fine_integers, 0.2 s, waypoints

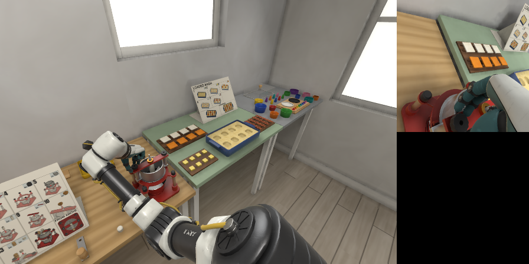R 547 -387 218, 0 0 -100, 39 -92 0, 33, tips 16 21 124, 24 68 125, 6 70 125, -10 40 60, -22 39 55. Base. Camera 38 -79 746, 43 -71 -56, -86 -52 0
54693,-38700,21797,-30770,-6333,42,3295,1553,2118,12413,2433,6808,12530,617,7018,12545,-977,3994,6007,-2183,3940,5483,0,0,0

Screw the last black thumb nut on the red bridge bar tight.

54724,-38785,21826,-28041,-14124,74,3454,1554,2242,12414,2386,7276,12535,618,7149,12477,-977,4045,6400,-2076,3839,5780,12,2,-6
